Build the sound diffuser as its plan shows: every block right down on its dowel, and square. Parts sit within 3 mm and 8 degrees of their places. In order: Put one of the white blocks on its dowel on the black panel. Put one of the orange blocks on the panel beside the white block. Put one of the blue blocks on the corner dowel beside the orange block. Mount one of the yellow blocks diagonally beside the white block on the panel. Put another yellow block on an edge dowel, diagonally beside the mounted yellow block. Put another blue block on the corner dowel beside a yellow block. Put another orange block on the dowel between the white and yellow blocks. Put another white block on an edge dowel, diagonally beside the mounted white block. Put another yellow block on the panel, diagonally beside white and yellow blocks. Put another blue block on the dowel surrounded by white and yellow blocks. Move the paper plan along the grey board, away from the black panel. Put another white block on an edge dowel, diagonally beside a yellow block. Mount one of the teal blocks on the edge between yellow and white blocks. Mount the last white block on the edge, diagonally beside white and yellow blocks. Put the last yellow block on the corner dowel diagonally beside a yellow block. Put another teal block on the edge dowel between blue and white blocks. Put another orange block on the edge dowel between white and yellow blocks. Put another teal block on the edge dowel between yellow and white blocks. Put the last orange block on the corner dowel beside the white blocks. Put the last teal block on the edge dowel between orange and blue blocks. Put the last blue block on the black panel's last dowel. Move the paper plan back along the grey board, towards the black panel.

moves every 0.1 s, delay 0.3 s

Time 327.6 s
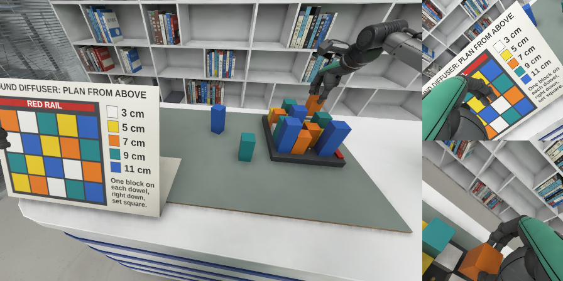C541 R598561378501600498513502599035t516522624i524572625m506571625r490543556l478542551e599530273 L421535279500600500480500402062t515492624i524414625m506414625r490460566l479461560e371540206 E500522

hold
R501499499
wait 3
R500501500500499500500
R500504500
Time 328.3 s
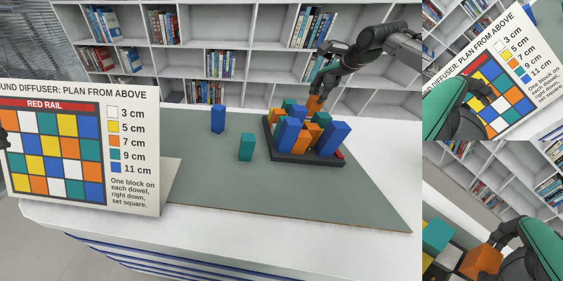C541 R598561378501600498513502599035t516522624i524572625m506571625r490543556l478542551e599530273 L421535279500600500480500402062t515492624i524414625m506414625r490460566l479461560e371540206 E500522

R499510499499499500500t501519495i499491498
R499515499
R499517499
R500516500e503503497
R500513500
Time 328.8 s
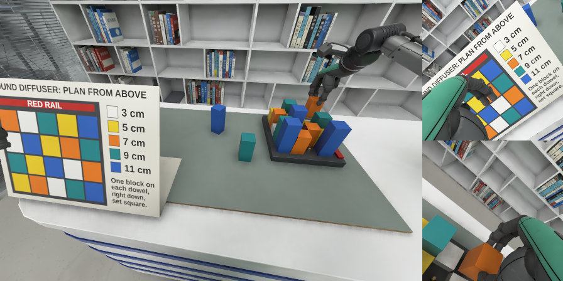C541 R598565378501600497512503599035t516522624i523572625m506571625r490543556l478542551e599531273 L421535279500600500480500402062t515492624i524414625m506414625r490460566l479461560e371540206 E500522

R500510500t500520495i500490498
R500507499t500521495m500489497
Ri499490498
hold
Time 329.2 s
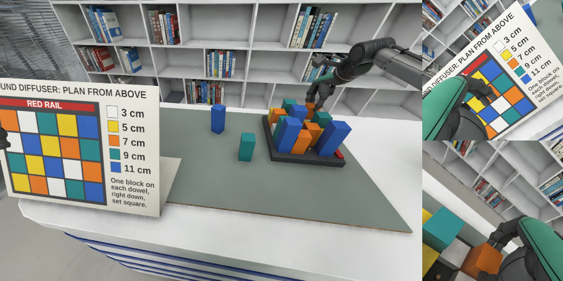C541 R598571378501600497512503599035t516522624i524572625m506571625r490543556l478542551e600533272 L421535279500600500480500402062t515492624i524414625m506414625r490460566l479461560e371539206 E500522

Rt501520495i499491498
hold
Rt501519496m499490497
Rt501514497i499493499m499493498
Rt500505499i500498499m500497499
R500499500t500499500i500501500m501500500
Rt500499500i500501500m500501500
R500499500t500499500i500502500m500502500
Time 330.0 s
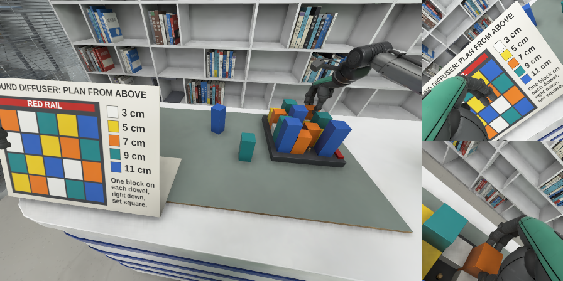C541 R598571378501600497512503599036t515521624i524572625m506572625r490543556l478542551e600533272 L421535279500600500480500402062t515492624i524414625m506414625r490460566l479461560e371539206 E500522

Rt500498500i500503500m500503500
R500497500t500495500i500506500m500506500r500499501l500499501
R500490500t500490500i500510500m500511500r500499502
R499480499t500490500i500509500m500510500r500498506l500499504
R493467496r500499504
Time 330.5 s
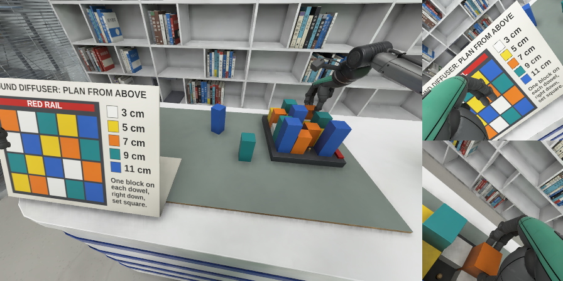C541 R598571378501600497512503599043t515517624i524576625m507576626r490543556l478541551e600533272 L421535279500600500480500402062t515492624i524414625m506414625r490460566l479461560e371539206 E500522

R485458491r500499503l501499506
R473460483t500499500r500500502
R463469476l501499504
R455482471501500500500r500500502e513494489
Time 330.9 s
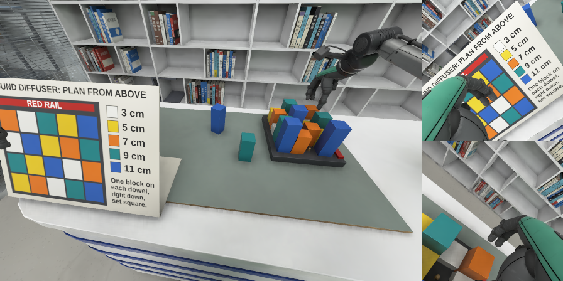C541 R595559376501600497512502599062t515508624i524585625m507585626r490541561l478540555e600529272 L421535279500600500480500402062t515492624i524414625m506414625r490460566l479461560e371539206 E500522

R452490470r500500502e511496490
R450497469500500501500r500500502e508498492
R450501469r500500502
R450503469r500500502
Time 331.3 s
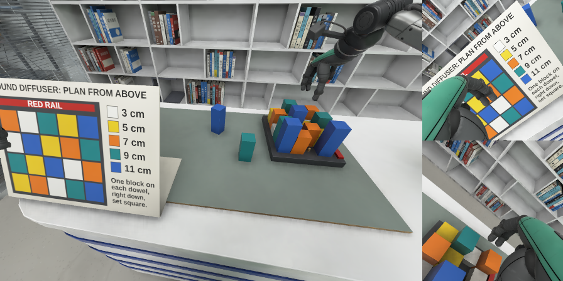C541 R578551366501600499512501599062t515508624i524585625m507586626r490540563l479539559e605527267 L421535279500600500480500402062t515492624i524414625m506414625r490460566l479461560e371540206 E500522

R449504469
R449506469500500501500
R450508469e494499506
R451513470e491498508
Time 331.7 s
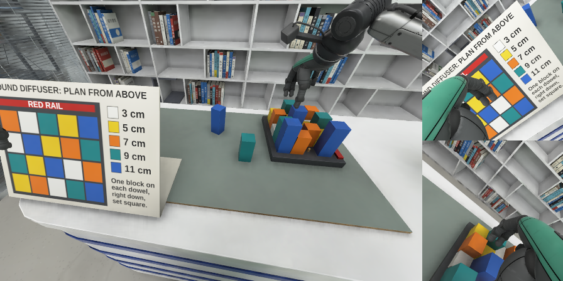C541 R558551354501600499512501599062t515508624i524585625m507586626r490540566l479539559e606527267 L421535280500600500480500402062t515492624i524414625m506414625r490460566l479461560e371540206 E500522

R453517471500500500500
R460523475
R469528480
R482526489
